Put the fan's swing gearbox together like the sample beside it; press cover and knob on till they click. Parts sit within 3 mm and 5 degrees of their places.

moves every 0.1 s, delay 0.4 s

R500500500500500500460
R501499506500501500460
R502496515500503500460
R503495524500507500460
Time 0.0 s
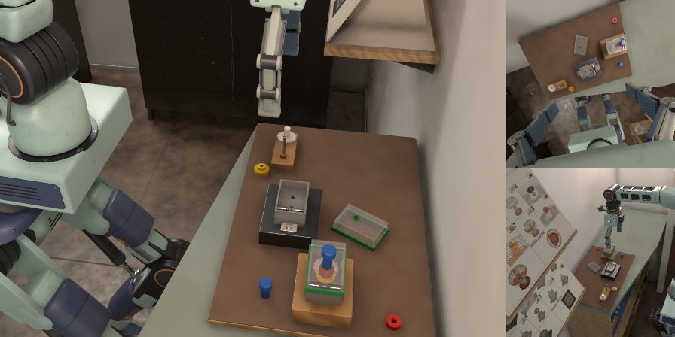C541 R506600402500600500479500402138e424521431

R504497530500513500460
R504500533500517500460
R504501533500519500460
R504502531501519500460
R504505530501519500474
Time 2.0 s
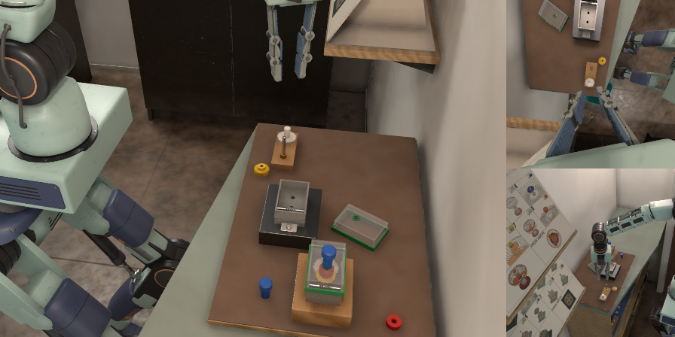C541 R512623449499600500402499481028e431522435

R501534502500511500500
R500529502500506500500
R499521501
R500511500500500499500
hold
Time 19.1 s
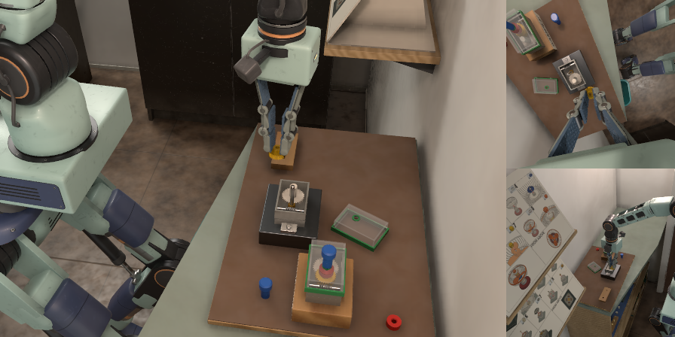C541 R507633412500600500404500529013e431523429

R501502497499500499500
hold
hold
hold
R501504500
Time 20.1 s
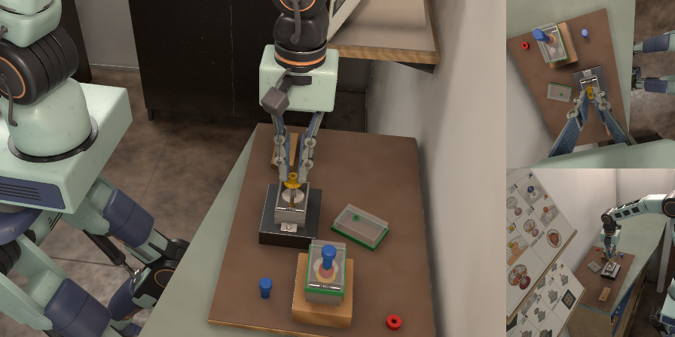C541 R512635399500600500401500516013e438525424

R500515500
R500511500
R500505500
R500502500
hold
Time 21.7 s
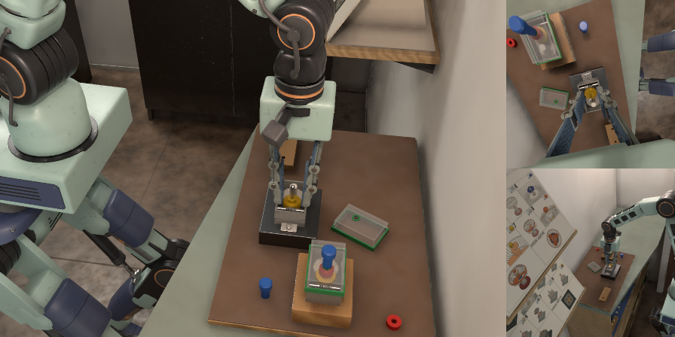C541 R512646399500600500401500516029e443527422

R504463494499497500500
R510472486498495501500
R518484476497493501500
R525494466496491501500e521510482
R529499459496489500500
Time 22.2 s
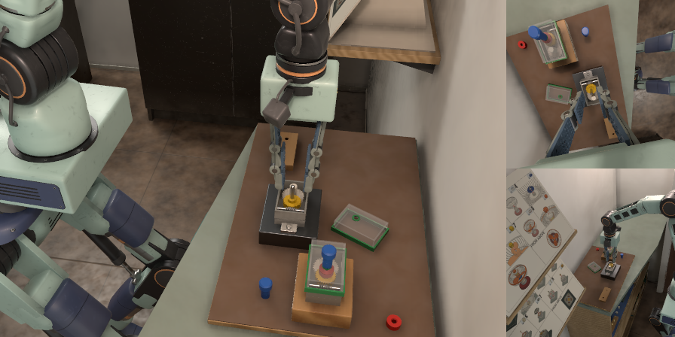C541 R512636399500600500401500515029e438525424

R531501456495488499500
R530503457495488499500
R531505457495488499500
R530512458494488499500
R529521461494488498500
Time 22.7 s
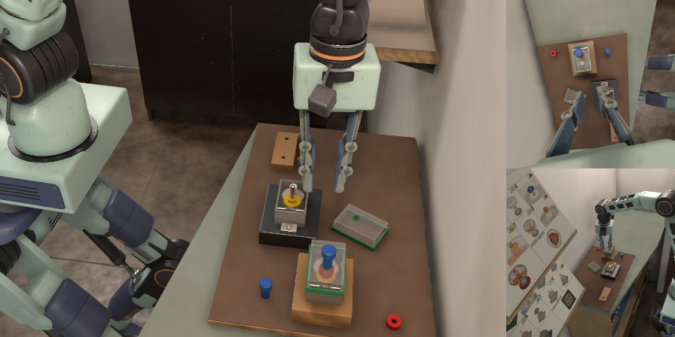C541 R523627384500600494400500501029e445529418

R525531467495488498500
R519540474495488498500
R513541484496491498500
R507537492497495498500
R503530496498497498500
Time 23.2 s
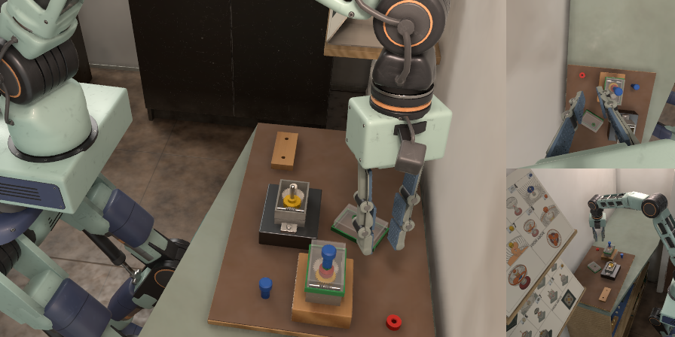C541 R539632362503599486402499479029e460540407

R501521499
R500512500
hold
hold
hold
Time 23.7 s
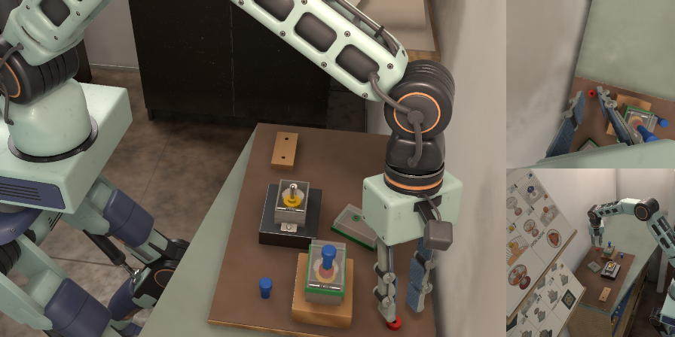C541 R545652353507598481406500465029e467548401

R500505501
R500511502
R500512501
R499509501
R499505501
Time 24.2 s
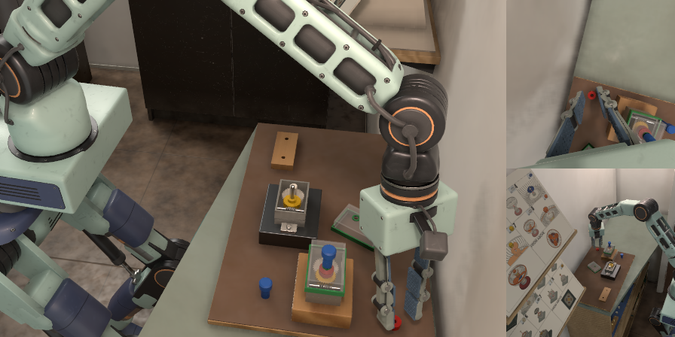C541 R545655353508598480407500465029e468549401

hold
R501500500
hold
R500500500500501501484
hold
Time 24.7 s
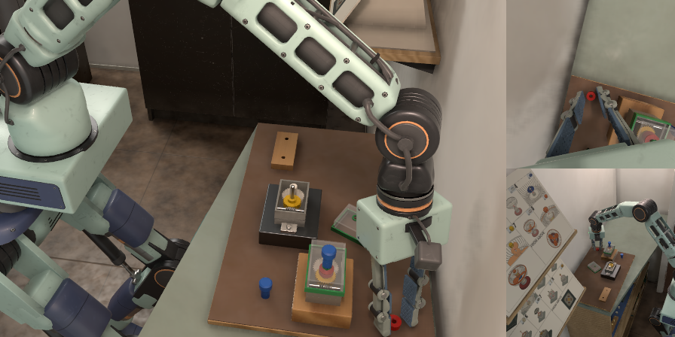C541 R545660354508598480406500465029e469550401

R500500500500500500500
R500500500
hold
R500500500500500500492
R500498500
R500491500
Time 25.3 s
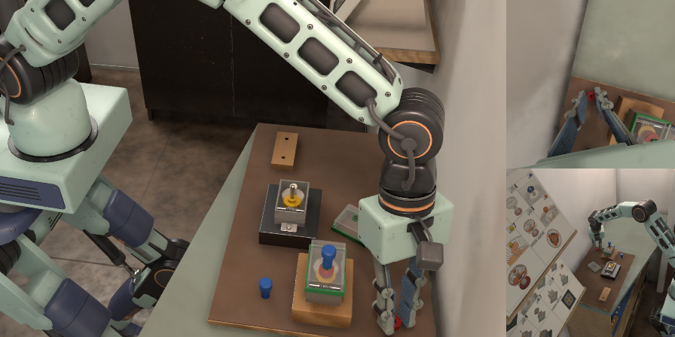C541 R545659354507598480406500465019e470551401

R499480502
R495468507500501500500
R491459513500502500500e481479510
R484458522500503500500
R478463529500503501500
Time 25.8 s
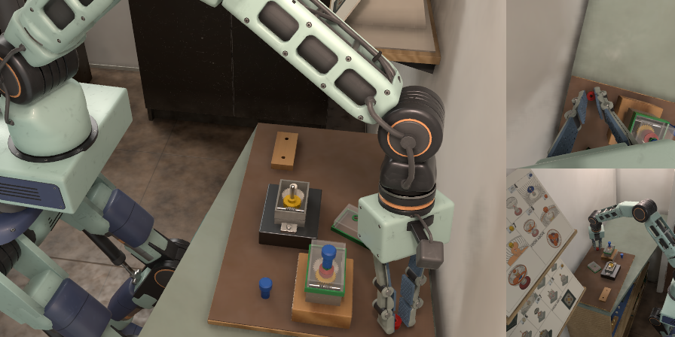C541 R545658354507598480406500465019e469550401

R474472536501503501500
R471480540501504501500
R469487541500504501500
R468492544500503501500
R468497544501503501500
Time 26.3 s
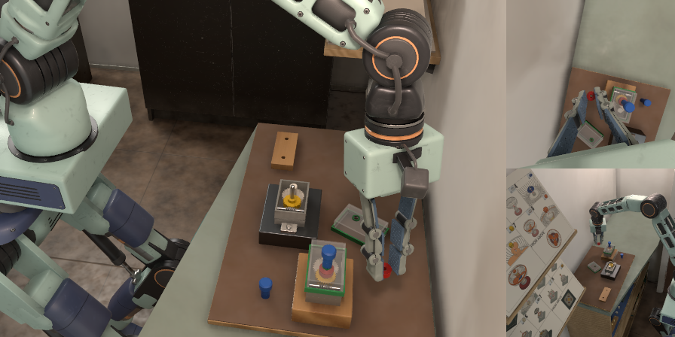C541 R538638363507598480405500469019e458538409

R470500542501504501500
R474503536
R479506529
R487509518
R493509510
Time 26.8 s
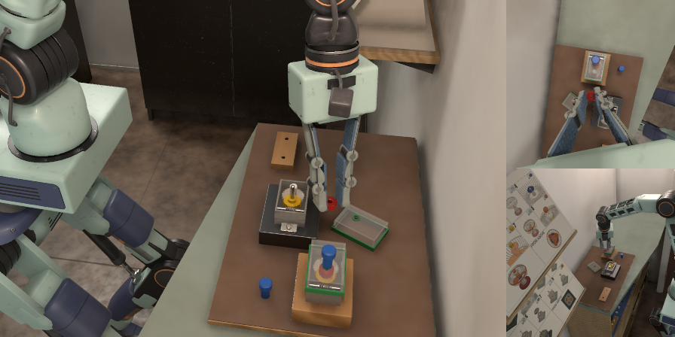C541 R522631386506598479403501475019e442526423

R497506504
hold
hold
hold
R501505499
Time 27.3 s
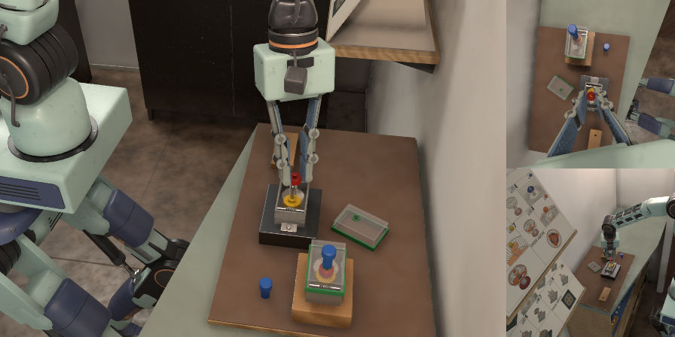C541 R512635399505598480403500477019e434523428

R501510499
R500514499
R499516499
R500515500
R501511500
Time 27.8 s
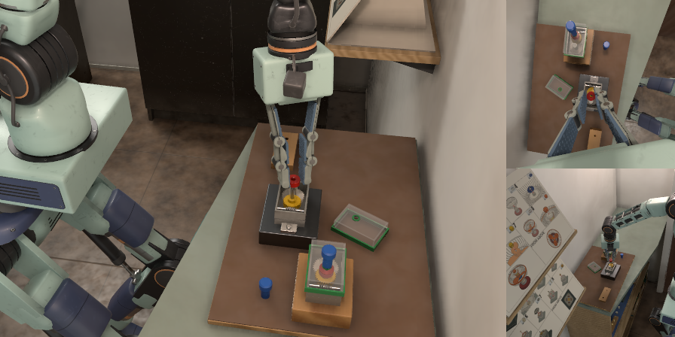C541 R512636399505598480403500477019e434523428

R500506500
hold
hold
R500502500500500500540
hold
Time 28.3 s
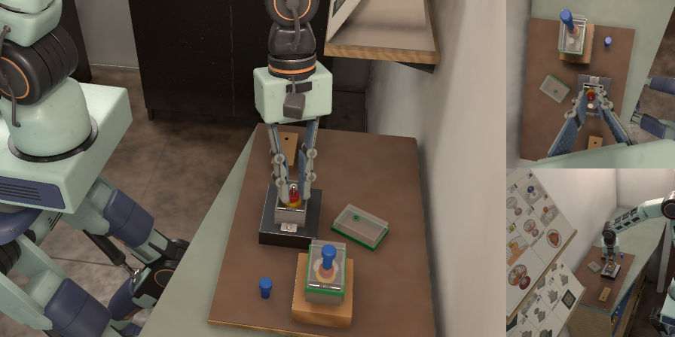C541 R512643399504598480403500477019e438525427

hold
hold
hold
hold
R500494500
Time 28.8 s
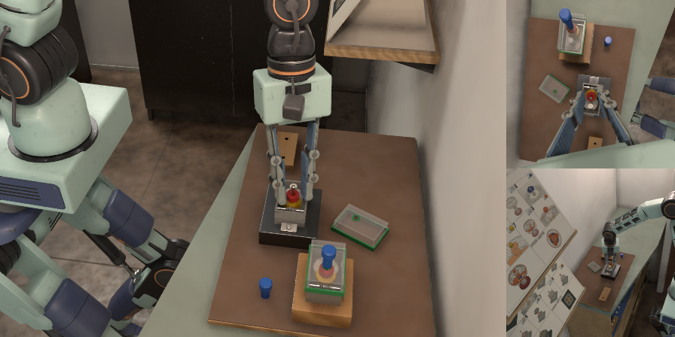C541 R512644399505598480403500477034e439525427

R500485500
R502474500501498500500
R505466500502494501500
R513468499503489501500
R523480498504485501500
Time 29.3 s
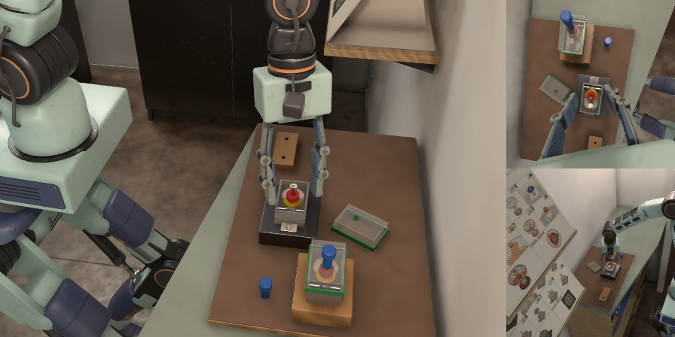C541 R512642399505598480403500477059e438525427

R531492497505483502500
R535501497505482503500
R534509497505482503500
R531516498504482503500
R526522498504482502500
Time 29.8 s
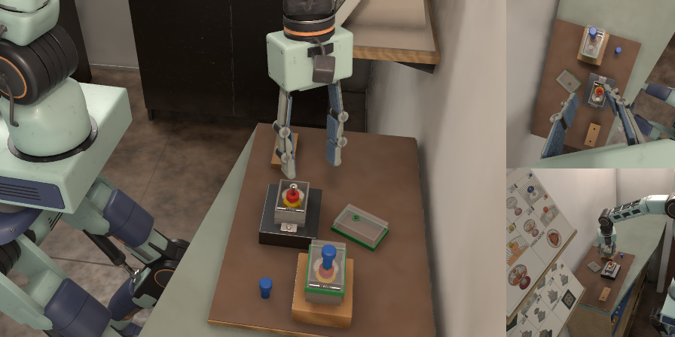C541 R519628398507599486409500459059e435524427

R521528498504482503500e527519479
R515531499503484503500
R509533500503487502500
R505529500502492501500
R502521499
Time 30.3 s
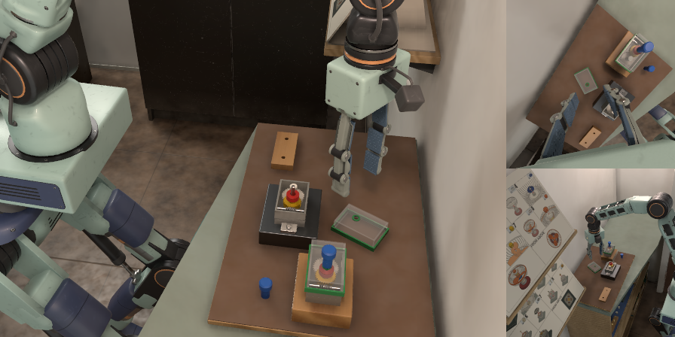C541 R536636397503600496428500431059e453532418

R501511500
R500504501
hold
hold
hold
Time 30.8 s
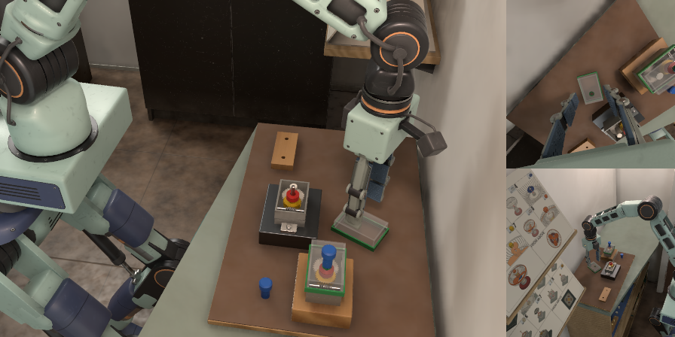C541 R539650397499600500440500420059e463540411

R499509500
R498517500500499499500
R499518500
R500513500
R500508500
hold
